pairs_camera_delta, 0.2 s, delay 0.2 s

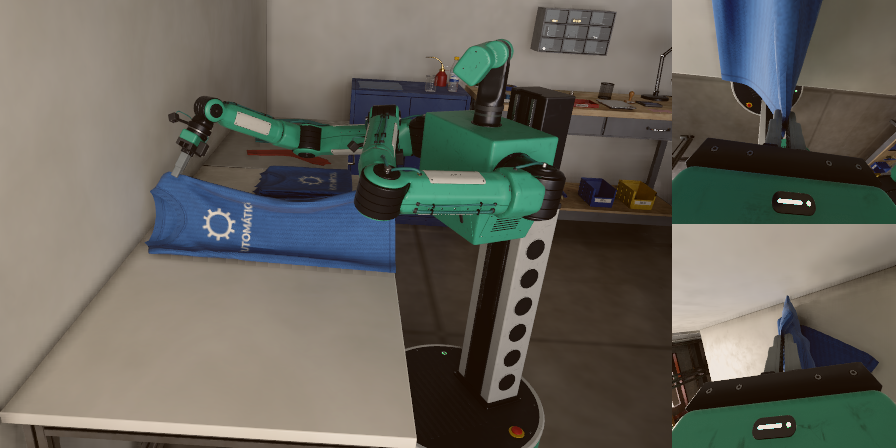R -458 -146 1593, -44 90 -6, 2 8 100, 4. L 149 -101 1571, 10 85 52, 6 -53 85, 7. Base. Camera 731, 5 -91 -40

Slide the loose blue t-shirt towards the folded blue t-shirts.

R: position x=-1 y=+11 z=-28 rotation rx=-0.1 ry=+0.0 rz=+0.1 grip=-3 | L: position x=-1 y=+13 z=-28 rotation rx=-0.1 ry=+0.0 rz=+0.0 | base forward=-11 left=-26 turn_left=+0.0
